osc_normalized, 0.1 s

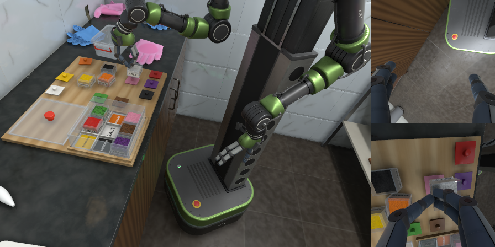R 411 -252 966, -11 6 -99, -85 51 13, 0, tips 0 -6 145, 12 8 146, -12 7 146. L 121 222 787, 38 0 -93, -93 0 -38, 126, tips 0 75 145, 12 -74 147, -12 -74 147. Base. Camera 597 633 1537, -35 -61 -71, -91 39 12

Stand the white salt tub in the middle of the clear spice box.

[0.072, 0.127, 0.036, -0.002, -0.009, -0.004, 1.00, 0.000, 0.000, 0.000, 0.000, 0.000, 0.000, 0.000, 0.000, 0.000, 0.000, 0.000, 0.000, 0.000, 0.000, 0.000, -1.00, 0.000, 0.000, 0.000, 0.000, 0.000, 0.000, 0.000, 0.000, 0.000, 0.000, 0.000, 0.000]
